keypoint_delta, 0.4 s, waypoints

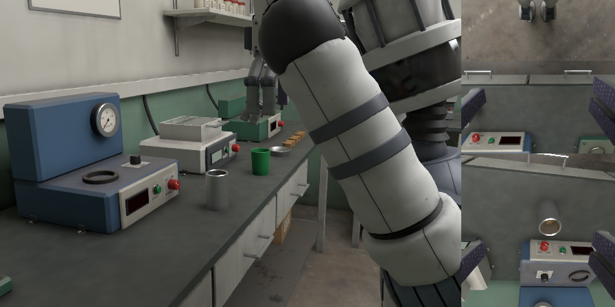R 61 173 1053, -37 93 7, -28 -4 -96, 120. L 71 95 682, 0 100 0, -38 0 -93, 120. Camera 418, 0 25 97, 100 1 0

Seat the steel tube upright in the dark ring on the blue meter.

R499643474388425517421434510 L500500500
